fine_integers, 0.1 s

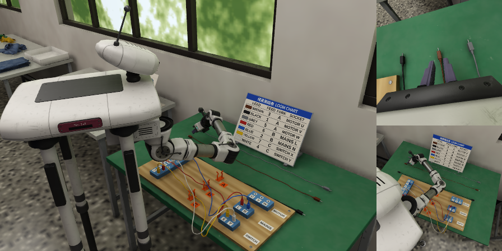R 532 564 68, -34 62 -71, 87 49 1, 21. Base. Camera 116 -1170 1080, 18 86 -48, 97 -23 -5
53247,56425,6827,-12198,-20857,-5184,2056,0,0,0

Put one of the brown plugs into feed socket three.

52342,57928,5577,-12104,-20901,-5150,2056,-4,6,0
